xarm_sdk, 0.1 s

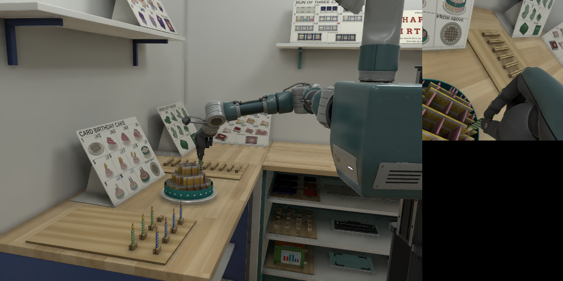R 420 -647 151, 3 -9 -100, 31 -95 10, 0, tips 15 39 124, 17 52 125, 7 44 68, -10 41 61, -21 40 55. Base. Camera 395 751 504, -1 -98 -20, -100 1 2
arm.set_servo_cartesian([420.2, -647.4, 151.2, 174.3, 0.1, 18.2])
arm.set_gripper_position(0)
arm.move_thumb(15.4, 39.0, 124.1)
arm.move_index(16.6, 52.4, 125.5)
arm.move_middle(6.7, 43.8, 67.9)
arm.move_ring(-10.1, 40.6, 61.1)
arm.move_little(-21.0, 39.6, 55.4)
base.move(0.0, 0.0, 0.0)

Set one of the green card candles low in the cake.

arm.set_servo_cartesian([420.6, -647.8, 145.7, 174.4, 0.1, 17.8])
arm.set_gripper_position(5)
arm.move_thumb(15.9, 43.0, 123.0)
arm.move_index(17.3, 48.3, 124.1)
arm.move_middle(6.7, 43.8, 68.7)
arm.move_ring(-10.2, 40.8, 61.5)
arm.move_little(-21.3, 39.5, 55.9)
base.move(-0.1, -0.2, 0.0)
